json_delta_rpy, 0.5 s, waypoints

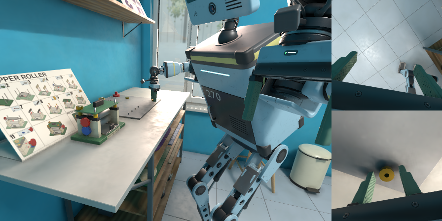R 171 -643 27, 0 -1 -100, -3 -100 1, 46. L 350 394 267, 19 8 -98, 1 -100 -8, 110. Base. Camera 633 557 370, -40 -86 -32, -91 41 4

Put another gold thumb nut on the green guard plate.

{"right": {"position": {"x": -0.1, "y": 0.0, "z": 0.3}, "rotation": {"roll": 0.0, "pitch": 0.0, "yaw": -0.1}, "grip": 0.03}, "left": {"position": {"x": 0.2, "y": 0.0, "z": 0.3}}, "base": {"forward": 0.1, "left": 0.0, "turn_left": 0.0}}
